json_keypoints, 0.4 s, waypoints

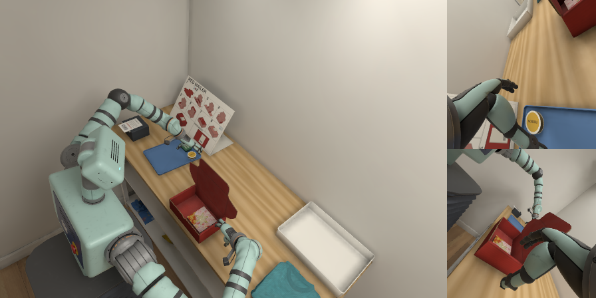R 408 -262 951, 7 33 -94, 19 92 34, 70, tips 13 -2 104, 18 80 106, 4 81 105. L 609 245 883, 11 11 -99, -65 76 1, 81, tips 12 23 96, 18 -101 97, 3 -102 98. Base. Camera -47 -635 2012, 51 49 -70, 76 -64 11
{"right": {"points": [399.3, -302.2, 1063.6, 399.0, -303.8, 935.5, 416.4, -220.8, 966.1], "thumb": [12.6, -2.3, 104.4], "index": [17.6, 80.4, 105.6], "middle": [3.8, 80.5, 105.3]}, "left": {"points": [596.3, 232.3, 1001.6, 576.5, 283.7, 883.8, 641.7, 207.1, 882.3], "thumb": [12.5, 22.6, 95.9], "index": [17.8, -101.1, 96.9], "middle": [3.1, -102.1, 98.0]}, "base": [0.0, 0.0, 0.000]}

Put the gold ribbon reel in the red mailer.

{"right": {"points": [399.6, -302.5, 1063.4, 399.3, -304.0, 935.2, 416.7, -221.0, 965.9], "thumb": [12.6, -2.3, 104.5], "middle": [3.8, 80.7, 105.3]}, "left": {"points": [632.2, 252.4, 988.4, 611.1, 302.3, 870.1, 682.3, 231.3, 870.1], "thumb": [12.6, 22.5, 95.9], "index": [17.9, -101.0, 97.0], "middle": [3.0, -102.1, 98.0]}, "base": [0.2, 0.2, 0.000]}
